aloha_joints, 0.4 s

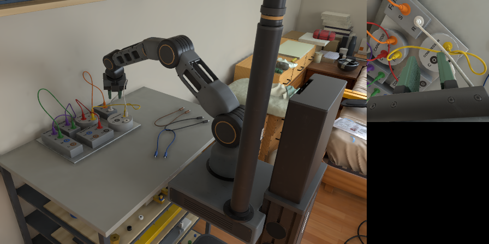R joints 4 47 68 -11 49 44, 685 -68 162, 27 -17 -95, -65 -76 -5, 31. Torso joints 518. Base. Camera -283 806 772, 48 -72 -50, -82 -58 4
[0.064, 0.816, 1.188, -0.199, 0.858, 0.764, 0.33, 0.518, 0.000, 0.000, 0.000]

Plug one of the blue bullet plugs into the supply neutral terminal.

[0.175, 0.707, 1.424, 0.237, 1.175, 0.561, 0.33, 0.518, 0.000, 0.000, 0.000]
